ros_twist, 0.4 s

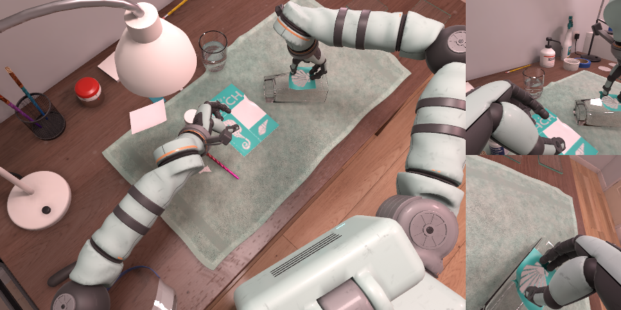R 526 -441 857, 23 19 -96, -60 -75 -29, 38, tips 13 26 105, 18 76 106, 2 77 106. L 529 -205 914, -28 -69 -67, -93 37 0, 18, tips 13 -18 104, 13 -61 105, 5 -36 62. Camera 236 84 1658, 28 -29 -92, -71 -71 0

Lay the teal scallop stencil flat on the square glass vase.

right_twist: {linear: {x: 0.010, y: -0.026, z: 0.009}, angular: {x: -0.02, y: -0.07, z: -0.56}}
right_gripper: {position: 0.038}
right_thumb: {thumb_x: 0.000, thumb_y: 0.000, thumb_z: 0.000}
right_index: {index_x: 0.000, index_y: 0.000, index_z: 0.000}
right_middle: {middle_x: 0.000, middle_y: 0.000, middle_z: 0.000}
left_twist: {linear: {x: 0.000, y: 0.000, z: 0.000}, angular: {x: 0.00, y: 0.00, z: 0.00}}
left_gripper: {position: 0.018}
left_thumb: {thumb_x: 0.000, thumb_y: 0.000, thumb_z: 0.000}
left_index: {index_x: 0.000, index_y: 0.000, index_z: 0.000}
left_middle: {middle_x: 0.000, middle_y: 0.000, middle_z: 0.000}
